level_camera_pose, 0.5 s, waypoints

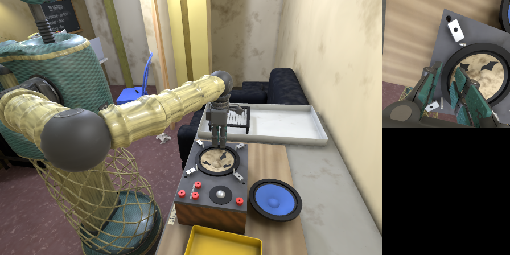R 68 519 669, -3 100 -7, -22 -7 -97, 27. Base. Camera 1551, -5 56 83, 100 8 0
R517630417497600493478493403027 B500500500

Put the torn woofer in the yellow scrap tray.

R517633417498600493478493403027
